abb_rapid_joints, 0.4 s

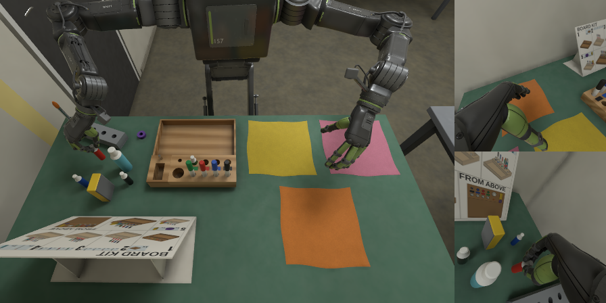R joints 115 83 -125 113 49 -79 90, 434 -494 123, 1 -4 -100, 59 -81 4, 6, tips 15 34 124, 24 53 125, 6 57 125, -10 41 58, -22 41 52. L joints 76 68 -70 102 -88 54 -147, 522 256 203, -5 -46 -89, -99 11 0, 96, tips 15 12 123, 21 -106 124, 4 -106 125, -13 -107 122, -28 -104 102. Torso joints 394. Base. Camera 858 -33 760, -51 0 -86, 4 100 -2
T_ROB_R: MoveAbsJ [115.1,82.8,-124.6,112.7,49.1,-78.5,90.3], vmax, fine, tool0;
T_ROB_R: g_MoveTo 5.8;
T_ROB_R: Set_thumb [15.2,34.5,123.7];
T_ROB_R: Set_index [23.8,53.3,124.8];
T_ROB_R: Set_middle [6.4,57.3,125.3];
T_ROB_R: Set_ring [-9.6,41.3,57.6];
T_ROB_R: Set_little [-21.6,40.8,52.1];
T_ROB_L: MoveAbsJ [76.4,68.5,-69.7,101.5,-88.1,53.7,-146.7], vmax, fine, tool0;
T_ROB_L: g_MoveTo 96.0;
T_ROB_L: Set_thumb [15.1,12.0,123.1];
T_ROB_L: Set_index [21.1,-105.6,124.2];
T_ROB_L: Set_middle [4.0,-106.2,125.3];
T_ROB_L: Set_ring [-12.5,-106.9,121.5];
T_ROB_L: Set_little [-28.1,-104.4,102.2];
Set_torso [394.4];
Set_base [0.0,0.0,0.0];

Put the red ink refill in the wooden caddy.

T_ROB_R: MoveAbsJ [120.0,83.2,-118.1,112.7,54.8,-86.4,83.3], vmax, fine, tool0;
T_ROB_R: g_MoveTo 0.0;
T_ROB_R: Set_thumb [15.6,41.1,122.1];
T_ROB_R: Set_index [22.8,51.3,124.8];
T_ROB_R: Set_middle [6.1,52.8,123.4];
T_ROB_R: Set_ring [-10.6,42.2,56.7];
T_ROB_R: Set_little [-21.4,41.3,51.6];
Set_base [0.0,0.2,0.0];
